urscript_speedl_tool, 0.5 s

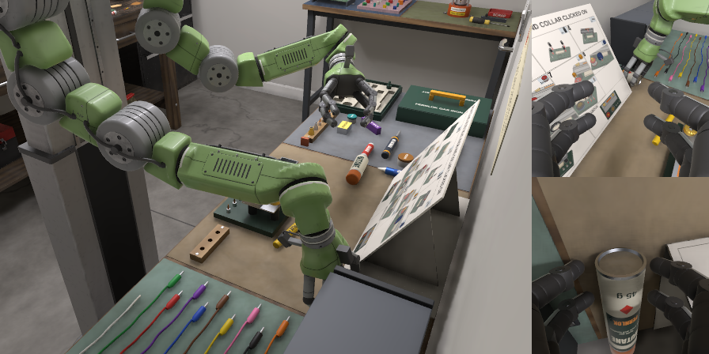R 137 661 593, 30 95 0, 52 -17 83, 62, tips 18 -42 147, 18 36 147, -18 36 147, -18 -36 146. L 187 453 916, 1 34 -94, -100 0 -2, 51, tips 19 34 146, 18 -33 146, -18 -33 146, -18 33 146. Base. Camera 1551, 0 56 83, 100 -1 0

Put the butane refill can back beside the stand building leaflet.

speedl(in_tool([0.022, -0.041, -0.175, 0.00, 0.00, 0.00]), a=5) # right
rq_move(140) # right
set_thumb([0.002, 0.013, -0.001]) # right
set_index([0.000, 0.000, 0.000]) # right
set_middle([0.000, 0.000, 0.000]) # right
set_ring([0.000, 0.000, 0.000]) # right
speedl(in_tool([0.000, 0.000, -0.001, 0.00, 0.00, 0.00]), a=5) # left
rq_move(152) # left
set_thumb([0.000, 0.000, 0.000]) # left
set_index([0.000, 0.000, 0.000]) # left
set_middle([0.000, 0.000, 0.000]) # left
set_ring([0.000, 0.000, 0.000]) # left
set_base([0.000, 0.000, 0.000])
